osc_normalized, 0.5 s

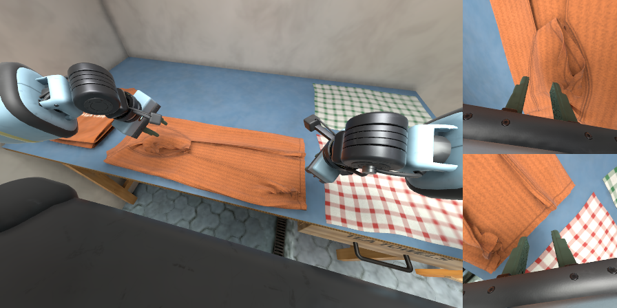R 480 -151 887, 42 -2 -91, 80 -46 38, 38. L 491 335 895, 44 -2 -90, -83 37 -42, 35. Base. Head 14 54. Camera 200 18 1252, 56 14 -81, 25 -97 0

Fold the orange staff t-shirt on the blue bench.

[-0.162, 0.020, 0.021, 0.138, 0.183, -0.423, 0.32, 0.275, -0.470, 0.035, 0.175, 0.069, -0.393, 0.30, 0.000, 0.000, 0.000, 0.000, 0.000]
